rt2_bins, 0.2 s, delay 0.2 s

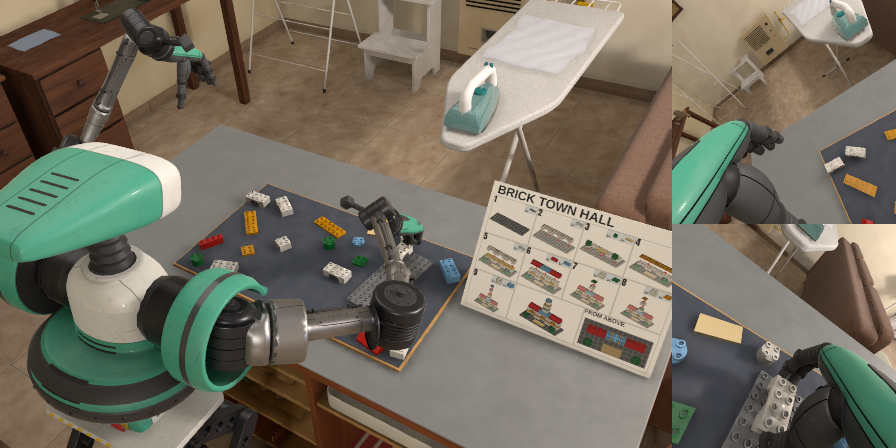R 637 -252 56, 0 0 -100, 98 -19 0, 58, tips 15 9 125, 23 82 125, 7 83 125, -10 43 56, -22 42 51. L 557 215 446, 0 0 -100, -100 0 0, 96, tips 15 12 123, 21 -106 124, 4 -106 125, -13 -107 122, -28 -104 102. Base. Camera -446 -755 1148, 65 41 -64, 47 -88 -8

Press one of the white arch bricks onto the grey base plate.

0 127 127 124 133 128 126 139 128 128 128 128 128 128 128 128 128 128 128 128 128 128 128 128 128 128 128 128 128 0 128 128 128 128 128 128 128 128 128 128 128 128 128 128 128 128 128 128
